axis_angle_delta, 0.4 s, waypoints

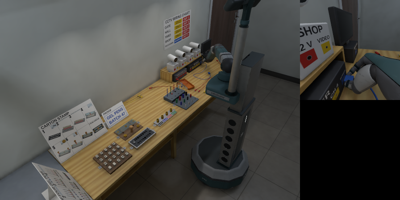R 610 -591 45, 70 -3 -71, -4 -100 0, 2, tips 10 38 122, 15 66 126, 7 45 62. Base. Camera -536 1490 1243, 56 -58 -59, -74 -66 -6

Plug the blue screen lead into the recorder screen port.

position: 0.2 0.5 -0.4; rotation: -0.49 -0.87 -0.01 0.5; gripper: 0.6; thumb: 0.0 -0.4 0.0; index: 0.0 0.4 0.0; middle: 0.0 0.0 0.1
base: 0.0 0.0 0.2
